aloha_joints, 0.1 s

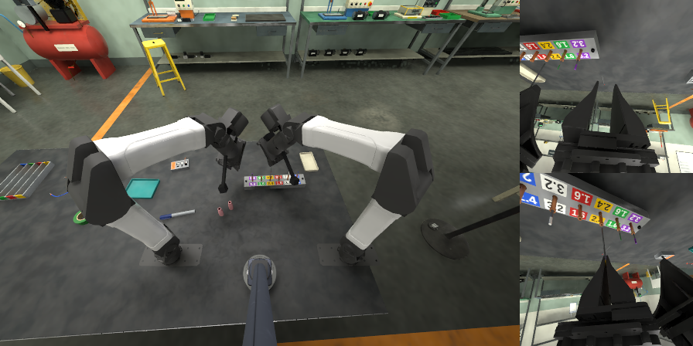R joints 41 6 100 42 91 2, 355 -43 128, 41 34 -85, -63 78 0, 1. L joints 39 0 105 50 102 22, 336 98 128, 46 -11 -88, 25 97 0, 26. Head 0 52. Camera -85 0 638, 62 0 -79, 0 -100 0
[0.685, -0.002, 1.827, 0.867, 1.774, 0.387, 0.35, 0.720, 0.100, 1.748, 0.731, 1.590, 0.034, 0.02, -0.001, 0.908]

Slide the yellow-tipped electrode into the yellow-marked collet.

[0.685, -0.002, 1.827, 0.867, 1.774, 0.387, 0.35, 0.720, 0.121, 1.748, 0.731, 1.590, 0.036, 0.00, -0.001, 0.906]
